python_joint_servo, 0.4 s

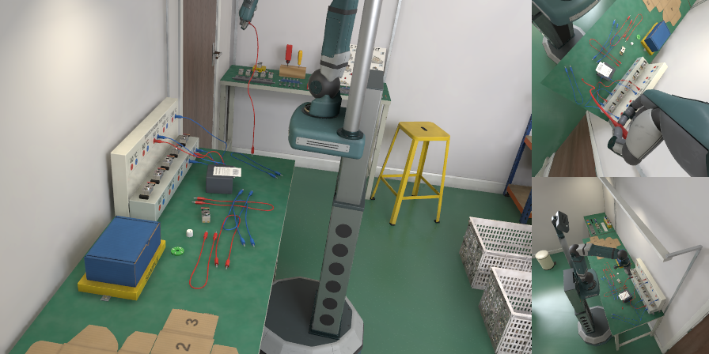R joints 26 -11 105 66 -113, 407 -212 1448, 20 -72 -67, 25 70 -67, 0, tips 20 36 107, 19 56 108, 6 45 63. Torso joints 830. Base. Camera -49 1718 1824, 15 -87 -47, -97 -21 8
arm.servo_j([0.458, -0.200, 1.835, 1.156, -1.974])
arm.gripper.move(0.000)
arm.move_thumb(0.020, 0.036, 0.107)
arm.move_index(0.019, 0.056, 0.108)
arm.move_middle(0.006, 0.045, 0.063)
torso.move(0.830)
base.move(0.000, 0.000, 0.000)

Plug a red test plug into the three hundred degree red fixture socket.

arm.move_thumb(0.022, 0.060, 0.091)
arm.move_index(0.026, 0.032, 0.084)
